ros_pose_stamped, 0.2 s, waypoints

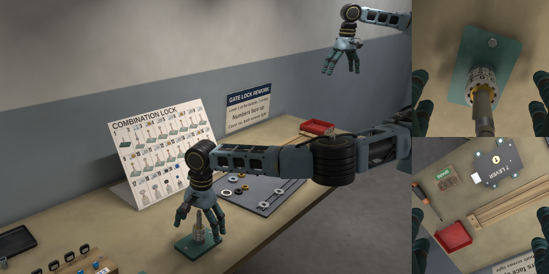R 471 -198 379, 0 0 -100, 44 90 0, 112, tips 19 -66 131, 19 66 131, -19 66 131, -19 -66 131. L 417 624 64, 3 -1 -100, 95 32 2, 108, tips 18 62 132, 19 -61 132, -19 -61 132, -19 63 132. Base. Camera -143 1153 660, 66 -64 -39, -69 -72 2
right_pose: {position: {x: 0.4712, y: -0.1977, z: 0.3787}, orientation: {x: -0.229, y: -0.974, z: 0.002, w: 0.001}}
right_gripper: {position: 0.1117}
right_thumb: {thumb_x: 0.0186, thumb_y: -0.0659, thumb_z: 0.1312}
right_index: {index_x: 0.0186, index_y: 0.0657, index_z: 0.1312}
right_middle: {middle_x: -0.0186, middle_y: 0.0657, middle_z: 0.1312}
right_ring: {ring_x: -0.0186, ring_y: -0.0657, ring_z: 0.1312}
left_pose: {position: {x: 0.4173, y: 0.6237, z: 0.0640}, orientation: {x: 0.585, y: 0.811, z: 0.003, w: 0.014}}
left_gripper: {position: 0.1076}
left_thumb: {thumb_x: 0.0183, thumb_y: 0.0624, thumb_z: 0.1321}
left_index: {index_x: 0.0186, index_y: -0.0615, index_z: 0.1324}
left_middle: {middle_x: -0.0186, middle_y: -0.0612, middle_z: 0.1322}
left_ring: {ring_x: -0.0186, ring_y: 0.0632, ring_z: 0.1316}
base: {forward: 0.0000, left: 0.0000, turn_left: 0.000}

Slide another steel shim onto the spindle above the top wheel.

right_pose: {position: {x: 0.4711, y: -0.1978, z: 0.3787}, orientation: {x: -0.229, y: -0.974, z: 0.001, w: 0.001}}
left_gripper: {position: 0.1117}
left_thumb: {thumb_x: 0.0184, thumb_y: 0.0663, thumb_z: 0.1309}
left_index: {index_x: 0.0186, index_y: -0.0651, index_z: 0.1312}
left_middle: {middle_x: -0.0186, middle_y: -0.0657, middle_z: 0.1310}
left_ring: {ring_x: -0.0186, ring_y: 0.0656, ring_z: 0.1307}
